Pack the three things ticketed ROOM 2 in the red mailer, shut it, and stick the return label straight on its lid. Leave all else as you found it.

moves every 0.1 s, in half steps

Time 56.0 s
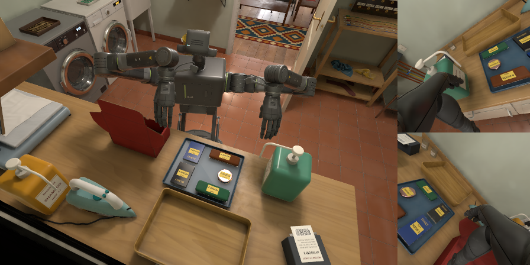C550 R475661408500600500491500400096t515488623i521606624m504606625r487607622l472604602e404636455 L573675407500600500509500600096t515512623i521394624m504394625r487393622l472396602e634667464

R497498504 L498498502
B495500498
B482500493
B465500487
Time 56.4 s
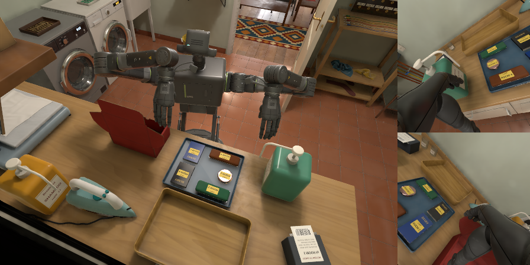C550 R474662411500600501490501401096t515488623i521606624m504606625r487607622l472604602e404636458 L572676409500600501510499599096t515512623i521394624m504394625r487393622l472396602e633667466

L499492514 B452500482
B446501480
B449501481
B461500486
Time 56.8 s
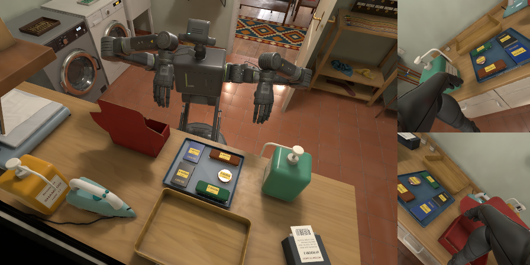C550 R471660438500600499485499401096t515488623i521606624m504606625r487607622l472604602e403636484 L569674429500600499515501599096t515512623i521394624m504394625r487393622l472396602e633667480

R499506484 B479500492
B494496492
B499486479
B497473461
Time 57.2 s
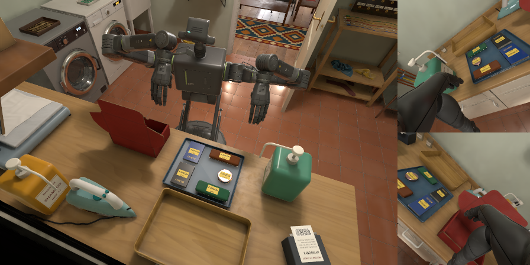C550 R465662440499600501480501402096t515488623i521606624m504606625r487607622l472604602e400636493 L562676428499600501519499598096t515512623i521394624m504394625r487393622l472396602e630667481

B493463446
B491459442
B491462446
B494472459
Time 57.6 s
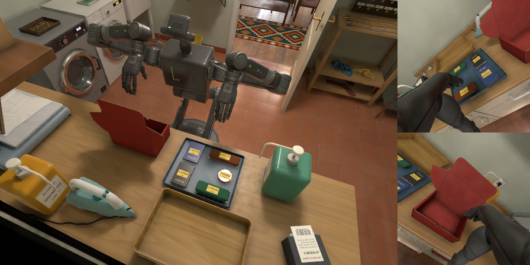C550 R432661457501600500465500406096t515488623i521606624m504606625r487607622l472604602e379636517 L526674430501600500535500594096t515512623i521394624m504394625r487393622l472396602e604667469

B497486479
hold
hold
hold
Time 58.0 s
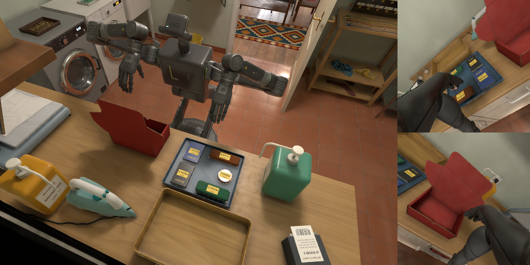C550 R431661457500600500463500407096t515488623i521606624m504606625r487607622l472604602e376636522 L525675428500600500536500593096t515512623i521394624m504394625r487393622l472396602e599667467

hold
hold
hold
hold
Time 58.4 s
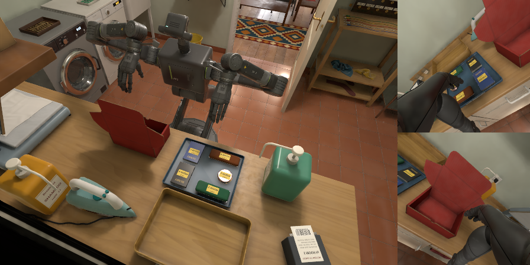C550 R430661458500600500463500407096t515488623i521606624m504606625r487607622l472604602e375636522 L524675429500600500537500593096t515512623i521394624m504394625r487393622l472396602e598667467

hold
hold
hold
R472500498494500489500t500504501i500496501m500496500r500496500l500497502 L491504494500514500500t500496501i500504501m500504500r500505500l500503502
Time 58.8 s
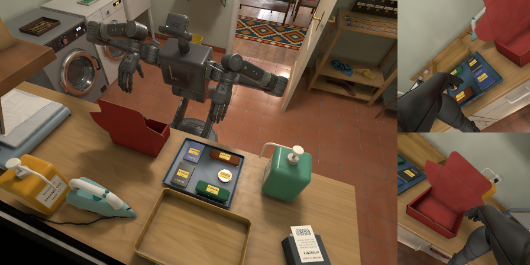C550 R430661458500600500463500407096t515488623i521606624m504606625r487607622l472604602e375636522 L524675429500600500537500593096t515512623i521394624m504394625r487393622l472396602e598667467

R445504491490502478500t500510501i500490501m500490500r500490500l500493504 L480512486500530500500m500505500
R410510482485502462500t500511501i500488501m500488500r500488500l500491504 L470522476500548500500i500505501m500505500r500505500l500503502
R393512476481502455500t500512500i500488500m500488500r500488500l501491504 L463526470500558500500t500495500i500504500m500505500r500504500l500504502
R381514474478502449500t500512500i500489500m500488500r500488500l501492503 L464528466500562500500t500490502i500505501m500502500
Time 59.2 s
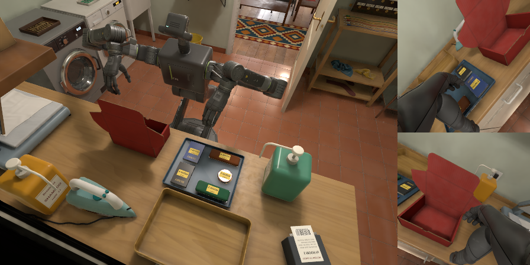C550 R413663453526596489462500407074t515502624i521590626m504592625r488592622l472594607e362649531 L518680423500600501566499575090t515506624i521402626m504401625r488400622l472401605e598670465

R379514473478504447500t500512500i500489500m500488500r500488500l500491502e439592579 L466528467498562500500t500498500i500501500m500502500l500501500
R377514473478504447500t500513500i500489500m500488500r500488500l500487501 L466530467498562502500t500501500m500501500r500501500l501500500
R379514473478504449500t500512500i500489500m500488500r500488500l500487500 L466530465500562502500t500503499
R387516475479504453500t500510500i500488500m500488500r500488500l500488500 L466530465500562500500l500501501e466502465
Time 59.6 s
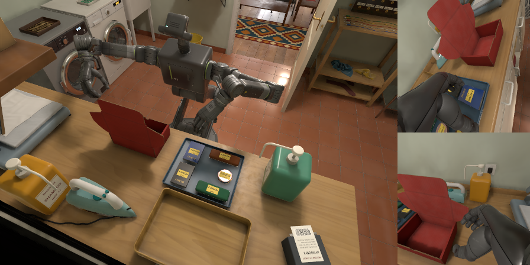C550 R390666447558578475460500408044t515517624i521576626m504577625r488577622l473578609e352667545 L511686416500600501591500541088t515504624i521402626m504402625r488401622l473401605e594672460

R400514478480504457500t500509500i500487500m500488500r500488500l500487500 L466530465498564500500l500501500e459496461
R426510483484502466500t500509500i500494500m500490500r500495500l500494500 L468530467498564500500
R451506490490502478500t500508500i500494500m500495500r500495500l500495500 L469530469500562502500
R476500495494500489500t500503500m500497500r500496500l500497500 L473528472500562502500
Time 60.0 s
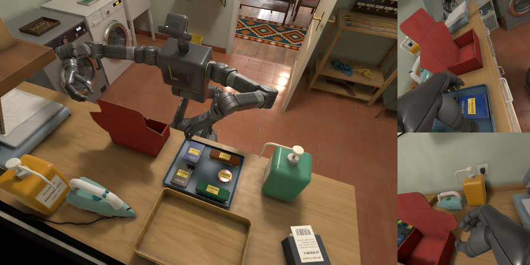C550 R377668443572561468459500409024t515527625i521566626m504566625r488567622l472569609e350675551 L504692409500600501600500498088t515505624i521402626m504402625r488401622l473405607e585672452

Ri500498500m500499500 L477530475500562500500
Rt500506499i500496499m500497500l500499500 L477538475498554500500
Rt500502500i500499500m500499500 L478546477498540500500
L483550482500522500500
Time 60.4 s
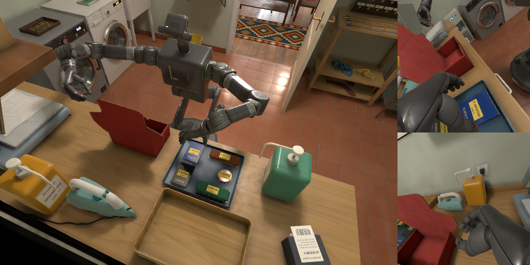C550 R376667443573560467459500409018t515530624i521563625m504564625r488565622l472567609e350676551 L499701403500600500594500465088t515505624i521402626m504402625r488401622l473405607e573675444

L492546490500510500500
Ri500501500 L499530496
hold
hold
hold
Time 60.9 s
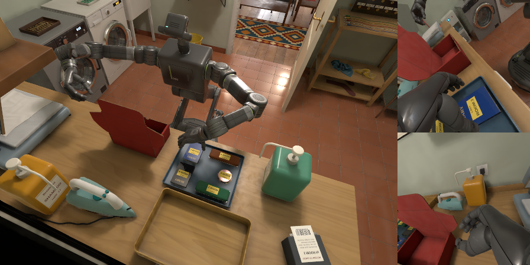C550 R376667443573561467459500409020t515529624i521564626m504564625r488565622l472567609e350676551 L499706402500600500593500463088t515505624i521402626m504402625r488401622l473405607e572678442

L500498502
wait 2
R504496503 L502496502
hold
R504496503
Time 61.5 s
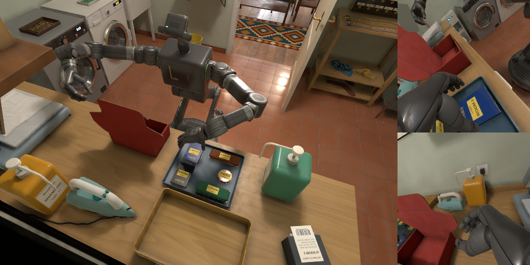C550 R377667443573561467459500409020t515529624i521564626m504564625r488565622l472567609e350676551 L498706403500600500593500463088t515505624i521402626m504402625r488401622l473405607e572678442

L502498502
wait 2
L504518501e505502503
L506538501e509510504
L508548500e513516507
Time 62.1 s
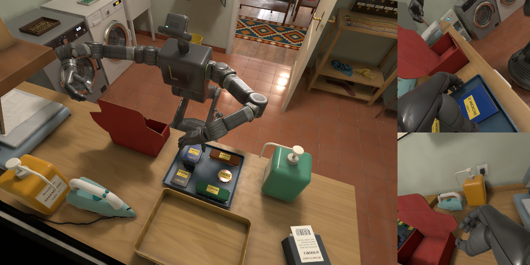C550 R377667443573561467459500409020t515529624i521564626m504564625r488565622l472567609e350676551 L499711402500600500593500463088t515505624i521402626m504402625r488401622l473405607e573678443

L506542499
L504526501
hold
hold
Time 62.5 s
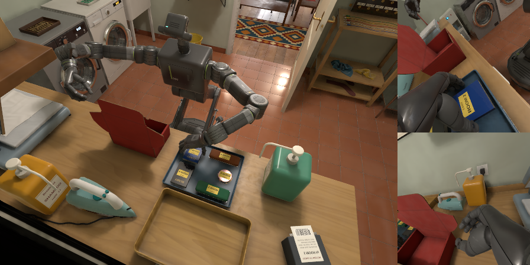C550 R377667443573561467459500409020t515529624i521564626m504564625r488565622l472567609e350676551 L499716402500600500593500463088t515505624i521402626m504402625r488401622l473405607e574681443

hold
hold
hold
L502498500
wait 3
L502500502
L502504502
L502508502
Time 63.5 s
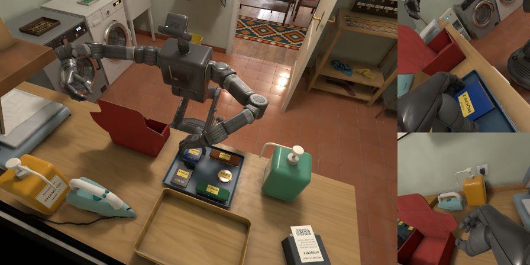C550 R377667443573561467459500409020t515529624i521564626m504564625r488565622l472567609e350676551 L500716402500600500593500463088t515505624i521402626m504402625r488401622l473405607e574681443

L502510500
L502510500
L502512500
L502498502
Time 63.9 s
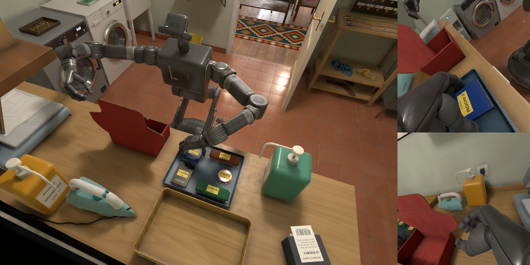C550 R377667443573561467459500409020t515529624i521564626m504564625r488565622l472567609e350676551 L499717402499600500593500463088t515505624i521402626m504402625r488401622l473405607e574682443

hold
hold
hold
hold
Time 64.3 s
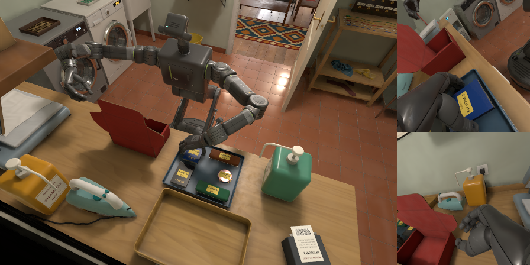C550 R377667443573561467459500409020t515529624i521564626m504564625r488565622l472567609e350676551 L499717402500600500593500463088t515505624i521402626m504402625r488401622l473405607e574682443

hold
L502498500t500494500i500504500m500505500r500505500l499506502
hold
Lt500495500i500504500m500505500r500505500l499506501
